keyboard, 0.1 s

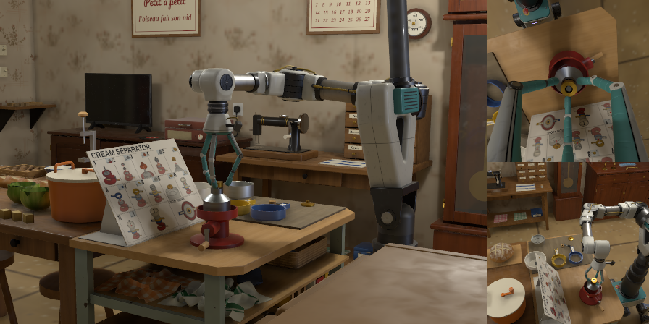R -71 347 1953, 0 100 0, -96 0 -27, 42, tips 0 -28 199, 24 14 199, -23 14 199. Base. Camera 526, 0 14 99, 100 -1 0

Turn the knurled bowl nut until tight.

> x7
